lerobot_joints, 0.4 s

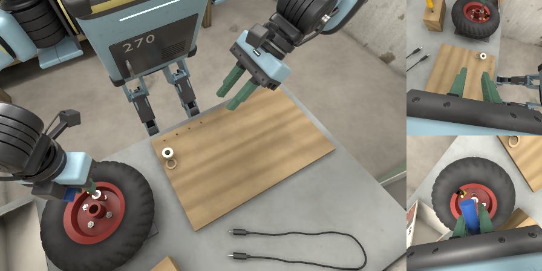R joints 122 64 -85 118 98 -98 -94, 430 -302 168, 0 0 -100, 50 86 0, 17. L joints 114 43 -73 118 108 -63 -16, 426 38 233, 0 -67 -74, -100 0 0, 30. Torso joints 421. Base. Camera 675 -144 620, -44 21 -87, 48 87 -3
{"right_j1.pos": 121.8, "right_j2.pos": 63.5, "right_j3.pos": -84.6, "right_j4.pos": 118.5, "right_j5.pos": 98.0, "right_j6.pos": -98.3, "right_j7.pos": -94.1, "right_grip.pos": 16, "left_j1.pos": 114.1, "left_j2.pos": 43.1, "left_j3.pos": -73.4, "left_j4.pos": 117.8, "left_j5.pos": 107.6, "left_j6.pos": -63.2, "left_j7.pos": -15.5, "left_grip.pos": 27, "t1.pos": 420.6, "forward.pos": 0.0, "left.pos": 0.0, "turn_left.pos": 0.0}

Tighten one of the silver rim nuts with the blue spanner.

{"right_j1.pos": 120.6, "right_j2.pos": 63.8, "right_j3.pos": -85.6, "right_j4.pos": 118.9, "right_j5.pos": 96.7, "right_j6.pos": -96.7, "right_j7.pos": -94.1, "right_grip.pos": 0, "left_j1.pos": 114.2, "left_j2.pos": 43.1, "left_j3.pos": -73.4, "left_j4.pos": 117.8, "left_j5.pos": 107.7, "left_j6.pos": -63.3, "left_j7.pos": -15.5, "left_grip.pos": 27, "t1.pos": 420.5, "forward.pos": 0.0, "left.pos": 0.0, "turn_left.pos": 0.0}
